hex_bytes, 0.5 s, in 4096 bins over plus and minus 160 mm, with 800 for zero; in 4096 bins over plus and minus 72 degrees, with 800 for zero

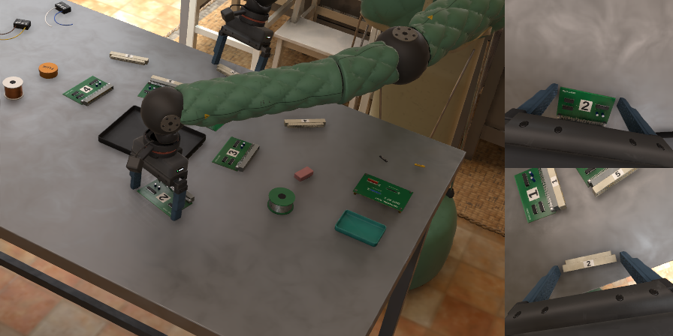R 71 1136 1699, -23 93 -30, -79 0 61, 110. L -80 1140 1228, -5 100 -6, -73 0 69, 110. Camera 1153, 6 65 76, 100 -10 0

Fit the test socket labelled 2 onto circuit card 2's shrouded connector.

8028097F98067FF7F445D8017FD80A800800800449
